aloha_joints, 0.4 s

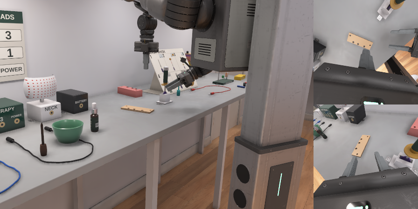R joints 72 26 -107 105 -7 -18 75, 511 50 112, 30 80 -52, 94 -35 -1, 52. L joints 109 18 -115 94 -70 16 126, 551 161 215, 0 0 -100, -63 -78 0, 0. Torso joints 814. Base. Camera -748 736 403, 87 -43 -26, -43 -90 4
[1.895, 0.323, -2.000, 1.646, -1.227, 0.282, 2.197, 0.00, 1.254, 0.451, -1.869, 1.835, -0.125, -0.312, 1.307, 0.47, 0.814, 0.000, 0.000, 0.000]

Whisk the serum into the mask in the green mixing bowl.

[1.895, 0.331, -2.000, 1.652, -1.226, 0.279, 2.195, 0.00, 1.253, 0.445, -1.867, 1.833, -0.127, -0.318, 1.309, 0.47, 0.814, 0.000, 0.000, -0.063]
